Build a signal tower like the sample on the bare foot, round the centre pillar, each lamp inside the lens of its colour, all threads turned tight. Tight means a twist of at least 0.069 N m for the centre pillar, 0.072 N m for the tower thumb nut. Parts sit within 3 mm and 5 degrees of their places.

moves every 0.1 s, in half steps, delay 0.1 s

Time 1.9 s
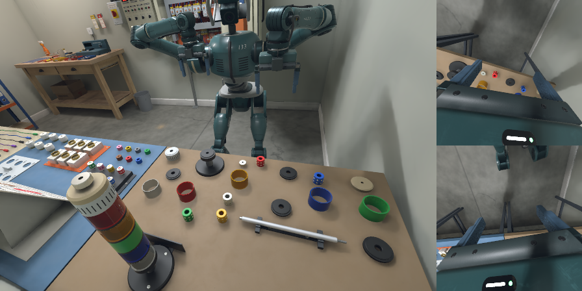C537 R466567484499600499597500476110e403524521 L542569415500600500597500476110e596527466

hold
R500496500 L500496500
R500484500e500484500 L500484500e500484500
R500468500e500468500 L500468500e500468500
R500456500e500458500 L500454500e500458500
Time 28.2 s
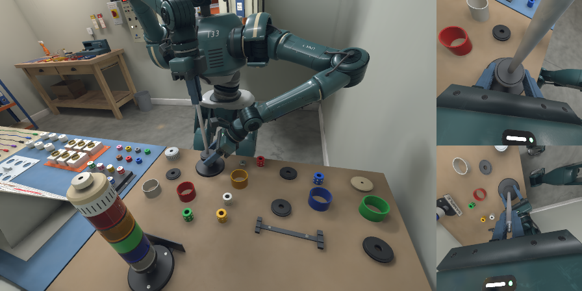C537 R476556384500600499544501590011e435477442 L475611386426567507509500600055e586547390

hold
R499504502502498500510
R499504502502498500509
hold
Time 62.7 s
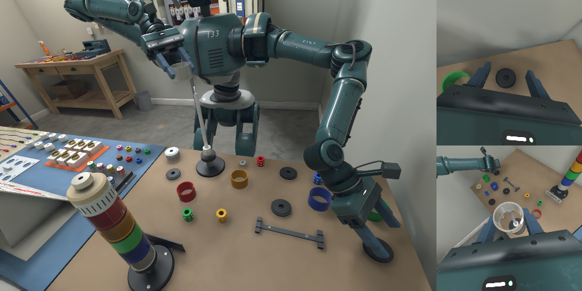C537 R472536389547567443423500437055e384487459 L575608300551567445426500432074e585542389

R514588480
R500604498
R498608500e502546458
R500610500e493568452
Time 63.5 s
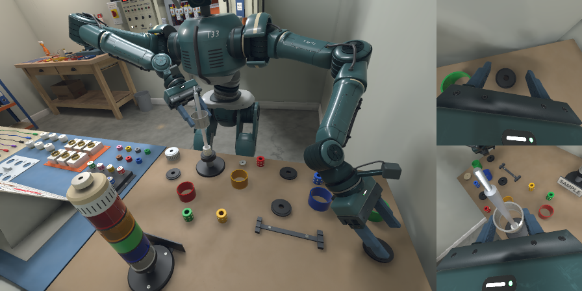C537 R477578383547567443423500436055e387513436 L575608300551567445426500432074e585542389

R498576499e494576483
R498554500e496554491
R500534500e501530494
R500516500
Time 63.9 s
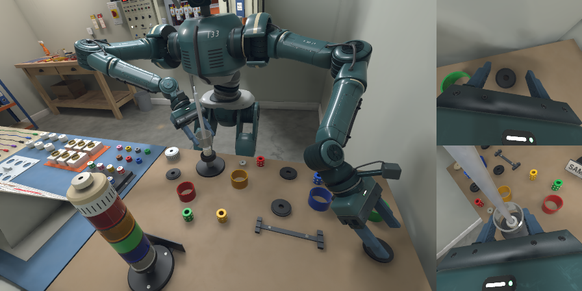C537 R477593383547567443423500436055e386525434 L575608300551567445426500432074e585542389

hold
hold
hold
hold
R501510498 L500504498
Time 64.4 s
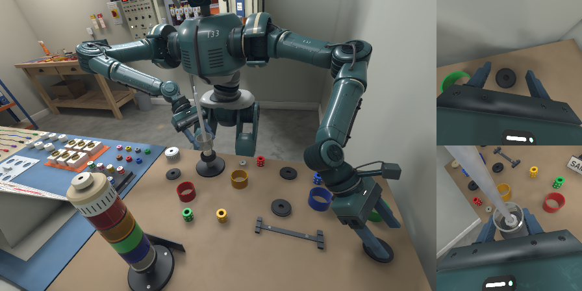C537 R477594383547567443423500436055e386525434 L575608300551567445426500432074e585542389

R503522497 L500512498
R503534497 L500524498
R503538497 L500534500
R501532498 L500540500
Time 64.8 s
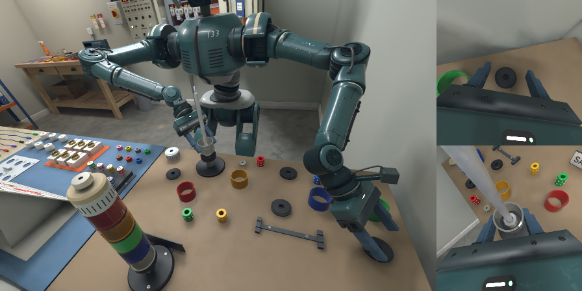C537 R478600382547567443423500436055e387532433 L575613300551567445426501432074e583544388

R500522500500502500519 L500538500498500500490
Re500508500 L500528500
L500516500500500500482
L500508500
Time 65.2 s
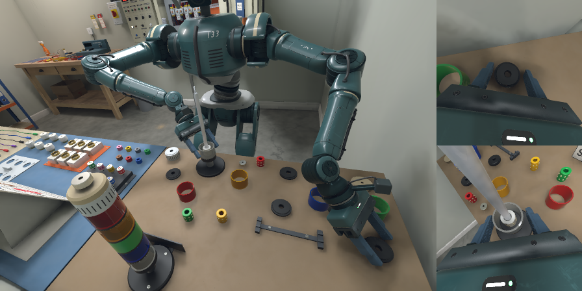C537 R478603382547567442423499437074e387535432 L575619300551566445426500432055e581547387

hold
hold
R500502500
hold
R500500500
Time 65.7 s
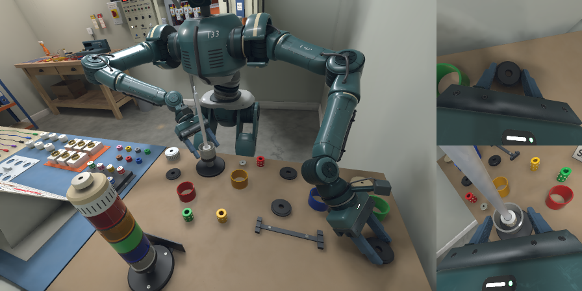C537 R478603382547567442423500437074e387535432 L575619300551566445426500432053e581547387

R495494505
R491486513 L500500500
R481472523e479472517 L500490500
R470464530 L500476500
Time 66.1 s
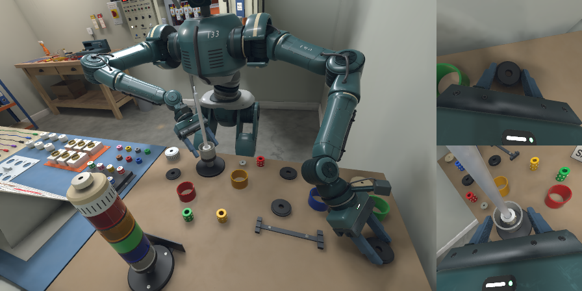C537 R476601384547567442423500437074e384532434 L575619300551567445426500432053e581547387

R449468529500498500500e446480550 L499454502
R430480519e441490562 L493438506500506502500
R418500499500496500500e438500568 L476432518500520500500
R413520482500496500500e451510561 L460436532500532500500
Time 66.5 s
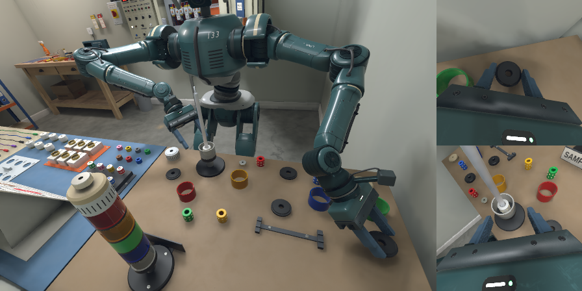C537 R464595389548567443423500436074e373529446 L573609301548567443424500435053e587542391

R417540471500496500500e466510545 L449448543500540500500
R425542462500496500500e483504525 L443452547500544500500
R443542458500496500500e497508505 L442456549500546500500
R461540458e507504488 L442456549500546500500
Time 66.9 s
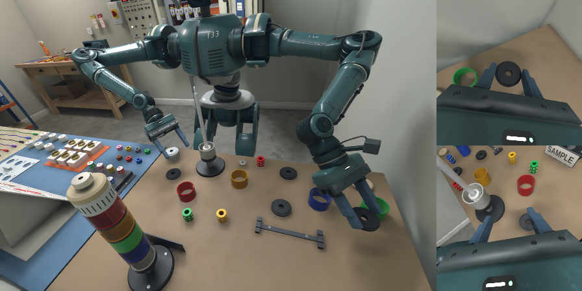C537 R447603382549567445425500433074e368531453 L563597310530567431408500460053e598537400

R480530468e514502480 L442458549500546500500
R491516480e511498485 L440458549500546500500
R496508491500500500500 L440456551500546500500
R497502497 L440454551500546502500
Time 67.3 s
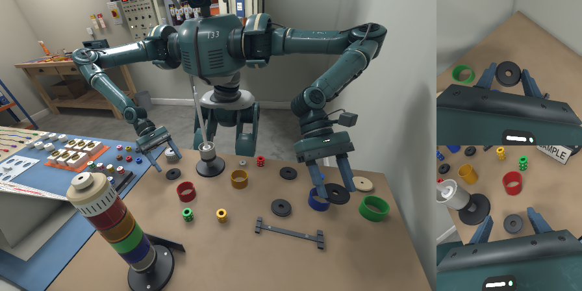C537 R443608377550567445426500433074e370531449 L550588321505566425400500494053e605536410

L440456551502546501500
L441458553502546500500
L441456553500546500500
L443456555500544500500
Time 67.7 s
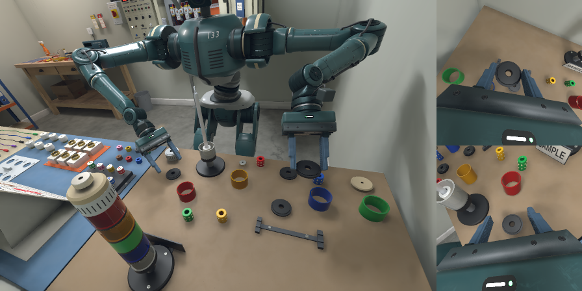C537 R443609376550567445426500433074e370531449 L537578333480567429404500527053e609536418

L441456555500546500500
L441456555500546500500
L442456557500546500500
L444456557500546502500
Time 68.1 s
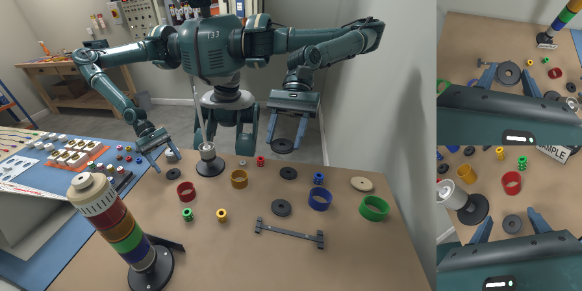C537 R443609376550567445426500433074e370531449 L525569345458567439418500557053e611535421

L444454557500546502500
L444454559500546500500
L442456559500546500500
L444456559500546500500
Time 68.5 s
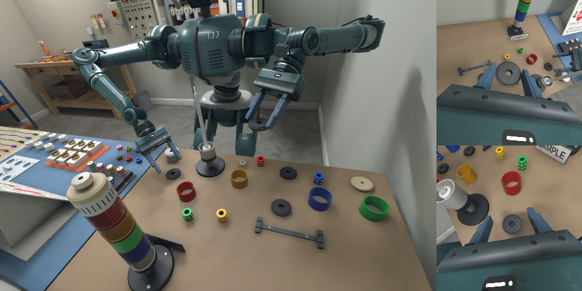C537 R443609376550567445426500433074e370531449 L513559357440567457442500581053e610534419

L445456561500546500500
L447456560500546500500
L447456560502546500500e479482464
L449456560502546501500e474476459
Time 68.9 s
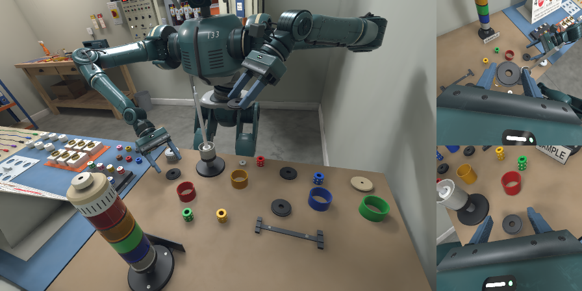C537 R443609376550567445426500433074e370531449 L503551369430567476468501595053e607533414

L450458557500542502500
L457464551500538500500
L468472539500528500500
L481482523500518500500
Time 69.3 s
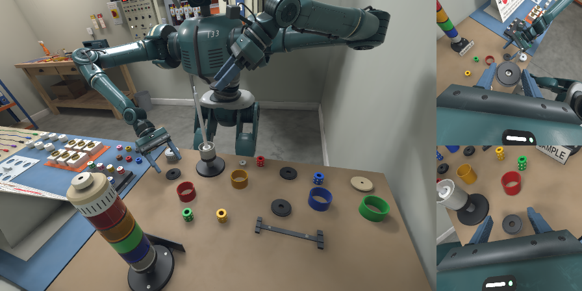C537 R443609376550567445426500433074e370531449 L493542381426567499499500600053e601528405

L492492510
hold
hold
L490500500
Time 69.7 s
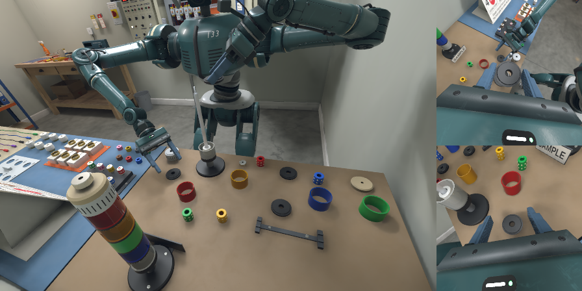C537 R443609376550567445426500433074e370531449 L490540384426567505507500600053e599527402

L476500502
L454498505
L442500506
L446506505e461480466
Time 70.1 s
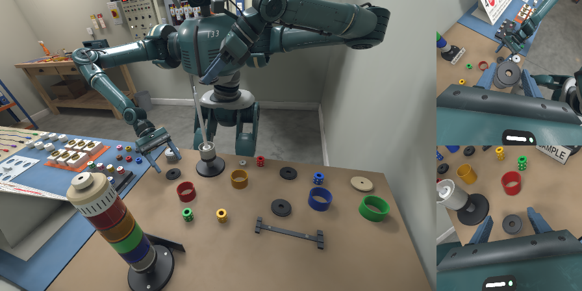C537 R443609376550567445426500433074e370531449 L483539385426567505507500600053e593525396

L459516502
L478524501
L492532500
L500538500
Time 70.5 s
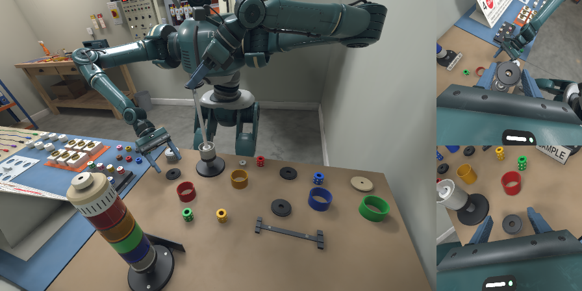C537 R443609376550567445426500433074e370531449 L476543385426567505507500600053e589523393

L502544500
L502558500
L500574500
L500586500
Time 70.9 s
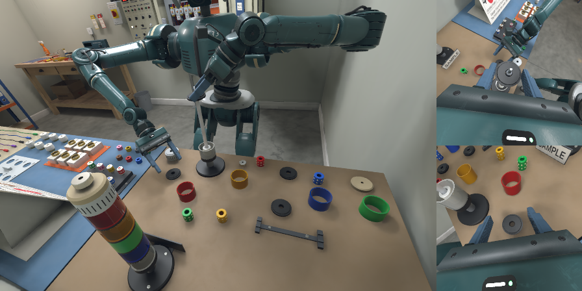C537 R443609376550567445426500433074e370531449 L476555385426567505507500600053e591528393

L502592500
L502596501e502526501
L500596500e497522497
L500594500e493524496
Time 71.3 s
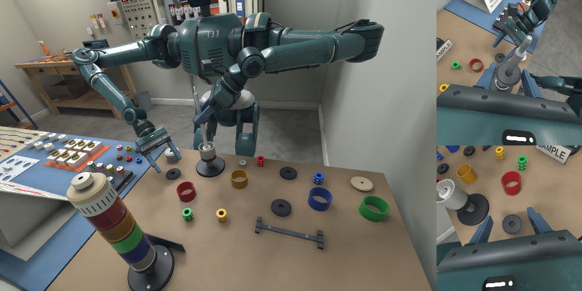C537 R443609376550567445426500433074e370531449 L476572385426567505507500600054e591533394

L502588500e490524494
L502574501e490520494
L500556500e495518495
L500536500
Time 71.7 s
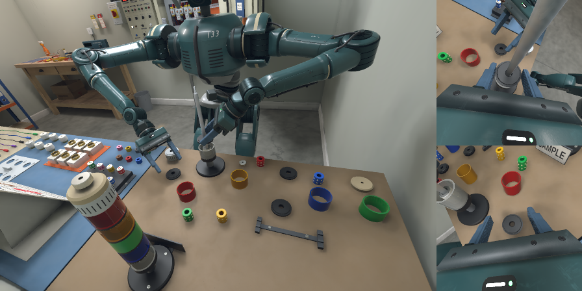C537 R443609376550567445426500433074e370531449 L476592385425566505507500600054e589539392

L500522500500502498520
L502510500
L502504500
hold
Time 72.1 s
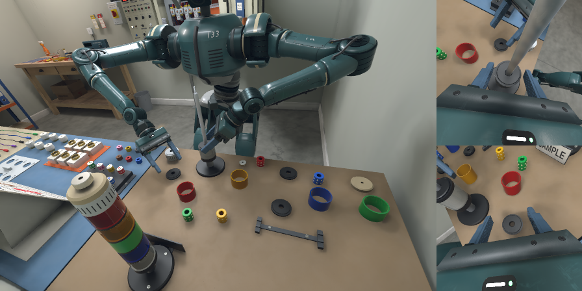C537 R443609376550567445426500433074e370531449 L476596385426567506508500600069e589540392

L500498500
L506492499
L516484498
L533472498
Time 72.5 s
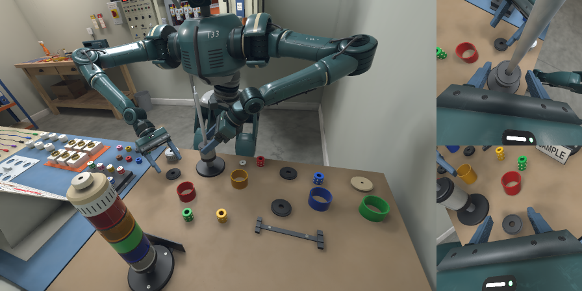C537 R443609376550567445426500433074e370531449 L477595385426567506508500600074e591539393

L546462495500498500472
L563466489500496500500
L577480479500494500500
L588502471500492500500
